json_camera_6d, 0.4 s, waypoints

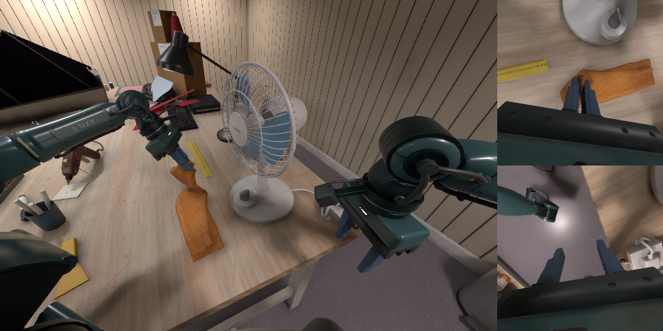R 190 150 333, 0 81 59, -20 -57 79, 55. L -185 -1 557, 48 70 53, 2 59 -81, 6. Base. Head 20 36. Camera 1204, 0 -81 -59
{"right": {"position": [0.190, 0.150, 0.333], "rotation": [-0.979, 0.115, -0.167, -0.203, -0.574, 0.793], "gripper": 0.055}, "left": {"position": [-0.185, -0.001, 0.557], "rotation": [0.879, -0.397, -0.263, 0.024, 0.588, -0.809], "gripper": 0.006}, "base": [0.000, 0.000, 0.000], "head": [0.350, 0.627]}

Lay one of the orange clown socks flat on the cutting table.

{"right": {"position": [0.190, 0.150, 0.333], "rotation": [-0.979, 0.116, -0.167, -0.203, -0.574, 0.793], "gripper": 0.055}, "left": {"position": [-0.165, 0.054, 0.523], "rotation": [0.946, -0.135, -0.296, -0.167, 0.578, -0.799], "gripper": 0.006}, "base": [0.000, 0.000, 0.000], "head": [0.349, 0.627]}
